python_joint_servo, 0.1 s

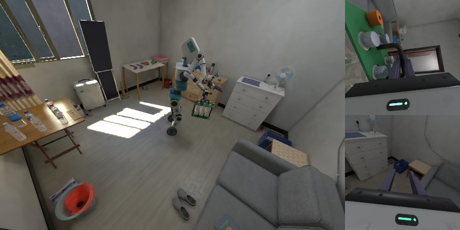R joints 150 -15 145 134 141 59 -138, 542 -351 1136, 93 0 -38, 0 -100 0, 50. L joints 53 -13 -80 54 -37 33 -6, 378 -371 967, -17 -98 -7, -1 -7 100, 13. Torso joints 383. Base. Camera -116 -1734 1783, 3 77 -63, 100 2 8
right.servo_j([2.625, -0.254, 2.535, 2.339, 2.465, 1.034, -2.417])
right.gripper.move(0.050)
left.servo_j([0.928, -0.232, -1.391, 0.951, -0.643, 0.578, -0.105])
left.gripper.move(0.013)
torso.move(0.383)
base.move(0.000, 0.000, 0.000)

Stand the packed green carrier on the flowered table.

right.servo_j([2.629, -0.261, 2.538, 2.349, 2.471, 1.038, -2.420])
left.servo_j([0.942, -0.221, -1.392, 0.987, -0.637, 0.561, -0.086])
left.gripper.move(0.000)
torso.move(0.384)
base.move(0.063, -0.001, -0.023)
